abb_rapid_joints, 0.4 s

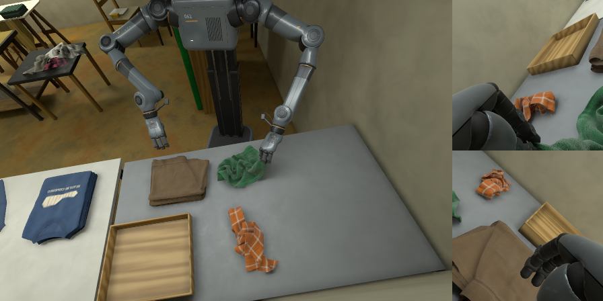R joints 47 65 -74 110 38 -42 51, 577 -158 207, -1 -1 -100, 91 42 -1, 44, tips 17 16 124, 26 77 125, 6 78 124, -15 77 121. L joints 24 74 -62 88 -18 -2 93, 595 335 163, 25 -8 -96, -91 33 -26, 0, tips 15 -37 124, 24 -51 125, 6 -51 125, -13 -47 121. Torso joints 832. Base. Camera 1111 339 999, -53 -19 -82, -18 98 -10
T_ROB_R: MoveAbsJ [47.5,65.1,-74.2,110.4,37.5,-41.6,51.2], vmax, fine, tool0;
T_ROB_R: g_MoveTo 44.4;
T_ROB_R: Set_thumb [16.9,16.4,123.6];
T_ROB_R: Set_index [26.3,77.0,124.6];
T_ROB_R: Set_middle [5.6,77.6,124.5];
T_ROB_R: Set_ring [-15.3,77.3,121.1];
T_ROB_L: MoveAbsJ [24.2,73.6,-62.3,87.9,-17.6,-2.0,92.5], vmax, fine, tool0;
T_ROB_L: g_MoveTo 0.0;
T_ROB_L: Set_thumb [14.6,-37.3,124.2];
T_ROB_L: Set_index [23.8,-51.4,125.2];
T_ROB_L: Set_middle [5.6,-51.5,124.7];
T_ROB_L: Set_ring [-12.6,-47.3,120.9];
Set_torso [831.9];
Set_base [0.0,0.0,0.0];

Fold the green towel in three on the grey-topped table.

T_ROB_R: MoveAbsJ [47.5,65.1,-74.2,110.4,37.6,-41.5,51.2], vmax, fine, tool0;
T_ROB_R: g_MoveTo 44.8;
T_ROB_R: Set_thumb [16.8,16.6,123.6];
T_ROB_R: Set_index [26.1,76.7,125.0];
T_ROB_R: Set_middle [5.6,78.3,124.3];
T_ROB_R: Set_ring [-14.9,76.7,121.2];
T_ROB_L: MoveAbsJ [28.2,72.1,-65.4,84.7,-16.2,-1.2,92.4], vmax, fine, tool0;
T_ROB_L: Set_thumb [22.2,-75.7,104.7];
T_ROB_L: Set_index [21.9,-28.1,114.4];
T_ROB_L: Set_middle [5.6,-40.1,118.5];
T_ROB_L: Set_ring [-13.0,-47.2,120.9];
Set_base [-15.9,0.0,0.0];
